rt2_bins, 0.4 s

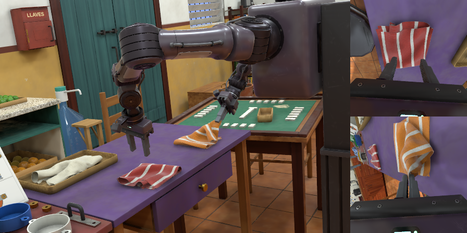R 483 -252 879, 9 76 -64, 4 -64 -76, 3. L 482 257 917, 18 -26 -95, 98 1 18, 50. Base. Camera -427 1213 1341, 60 -77 -24, -80 -59 -11

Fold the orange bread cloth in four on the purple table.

0 125 117 119 123 132 132 251 128 128 128 128 128 128 139 128 128 128
